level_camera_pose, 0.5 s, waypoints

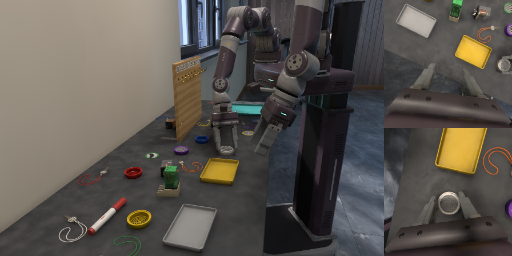R 112 395 915, 6 92 -39, -99 1 -13, 51. L 165 287 664, -42 91 1, 3 0 100, 62. Base. Camera 429, -1 33 94, 100 4 0
R528599479506592461401501487051 L541572416458591501503500600062 B500500500

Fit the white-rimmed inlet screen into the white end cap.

R528599479506592461401501487062
